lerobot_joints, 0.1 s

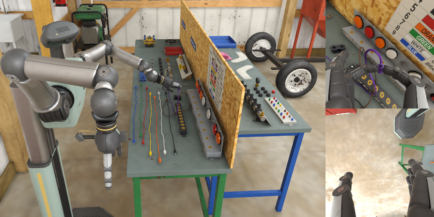R joints 7 143 -18 94 -77 52 -2, 340 -591 435, 0 0 -100, 0 100 0, 126, tips 0 -75 145, 23 74 147, 0 74 147, -23 74 147. L joints 96 73 -114 104 -23 -44 -124, 681 488 195, 80 30 -52, 53 -76 37, 7, tips 0 15 129, 23 -77 145, 0 -10 131, -23 -77 145. Torso joints 822. Base. Camera 460 -1316 1057, 5 87 -49, 100 -6 0
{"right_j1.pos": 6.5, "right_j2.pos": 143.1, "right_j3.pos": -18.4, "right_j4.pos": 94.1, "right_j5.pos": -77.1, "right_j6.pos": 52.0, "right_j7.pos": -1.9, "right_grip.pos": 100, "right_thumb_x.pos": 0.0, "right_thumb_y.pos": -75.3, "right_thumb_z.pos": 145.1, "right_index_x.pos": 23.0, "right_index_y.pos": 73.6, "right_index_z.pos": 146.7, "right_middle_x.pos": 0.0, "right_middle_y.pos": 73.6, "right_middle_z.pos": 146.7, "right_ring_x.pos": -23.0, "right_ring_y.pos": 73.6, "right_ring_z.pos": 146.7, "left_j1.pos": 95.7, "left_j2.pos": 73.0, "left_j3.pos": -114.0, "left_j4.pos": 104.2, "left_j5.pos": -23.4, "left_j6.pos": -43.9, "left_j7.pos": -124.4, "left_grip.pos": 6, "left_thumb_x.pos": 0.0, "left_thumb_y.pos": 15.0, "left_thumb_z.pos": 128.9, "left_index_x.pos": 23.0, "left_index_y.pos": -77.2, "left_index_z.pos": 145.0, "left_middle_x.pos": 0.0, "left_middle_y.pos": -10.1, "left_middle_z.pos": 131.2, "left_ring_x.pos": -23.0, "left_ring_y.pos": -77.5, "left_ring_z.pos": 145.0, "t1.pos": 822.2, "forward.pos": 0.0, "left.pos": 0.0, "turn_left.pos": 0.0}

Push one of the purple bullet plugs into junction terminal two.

{"right_j1.pos": 6.5, "right_j2.pos": 143.1, "right_j3.pos": -18.4, "right_j4.pos": 94.1, "right_j5.pos": -77.2, "right_j6.pos": 52.0, "right_j7.pos": -2.0, "right_grip.pos": 100, "right_thumb_x.pos": 0.0, "right_thumb_y.pos": -75.3, "right_thumb_z.pos": 145.1, "right_index_x.pos": 23.0, "right_index_y.pos": 73.6, "right_index_z.pos": 146.8, "right_middle_x.pos": 0.0, "right_middle_y.pos": 73.6, "right_middle_z.pos": 146.8, "right_ring_x.pos": -23.0, "right_ring_y.pos": 73.6, "right_ring_z.pos": 146.8, "left_j1.pos": 93.5, "left_j2.pos": 68.3, "left_j3.pos": -115.3, "left_j4.pos": 100.9, "left_j5.pos": -25.8, "left_j6.pos": -49.6, "left_j7.pos": -126.0, "left_grip.pos": 0, "left_thumb_x.pos": 0.0, "left_thumb_y.pos": 2.6, "left_thumb_z.pos": 120.9, "left_index_x.pos": 23.0, "left_index_y.pos": -76.7, "left_index_z.pos": 145.5, "left_middle_x.pos": 0.0, "left_middle_y.pos": 10.9, "left_middle_z.pos": 116.2, "left_ring_x.pos": -23.0, "left_ring_y.pos": -76.5, "left_ring_z.pos": 146.1, "t1.pos": 822.1, "forward.pos": 0.0, "left.pos": 0.2, "turn_left.pos": 0.0}
